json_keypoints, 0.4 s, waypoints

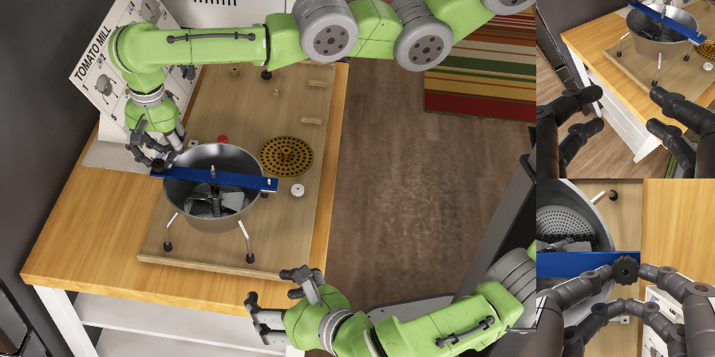R 687 -201 176, 0 0 -100, 95 -33 0, 21, tips 18 -18 147, 18 19 147, -18 5 142, -18 -6 143. L 535 167 221, 38 -72 -58, -88 -47 0, 44, tips 18 30 146, 18 -30 146, -18 -30 146, -18 30 146. Base. Camera 629 595 1003, -12 -64 -76, -98 19 0
{"right": {"points": [688.0, -200.8, 296.4, 667.9, -194.2, 176.5, 706.9, -207.6, 176.4], "thumb": [17.7, -17.9, 146.5], "index": [18.4, 19.3, 146.8], "middle": [-18.4, 4.7, 142.3], "ring": [-18.4, -6.0, 142.6]}, "left": {"points": [489.0, 253.7, 290.6, 506.6, 152.1, 221.4, 563.6, 182.1, 221.6], "thumb": [18.4, 30.3, 146.2], "index": [18.4, -30.1, 146.5], "middle": [-18.4, -30.1, 146.5], "ring": [-18.4, 30.1, 146.5]}, "base": [0.0, 0.0, 0.000]}

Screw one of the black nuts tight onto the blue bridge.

{"right": {"points": [677.0, -189.7, 296.5, 671.1, -176.9, 176.6, 680.2, -201.6, 176.4], "thumb": [18.1, 0.2, 138.5], "index": [17.4, -8.8, 134.8], "middle": [-18.4, -9.9, 134.4], "ring": [-18.4, 8.8, 134.5]}, "left": {"points": [489.0, 253.7, 290.7, 506.5, 152.1, 221.4, 563.6, 182.3, 221.7], "thumb": [18.4, 30.9, 145.9], "index": [18.4, -30.2, 147.0], "middle": [-18.4, -30.2, 147.0], "ring": [-18.4, 30.2, 147.0]}, "base": [-0.1, 0.0, 0.000]}
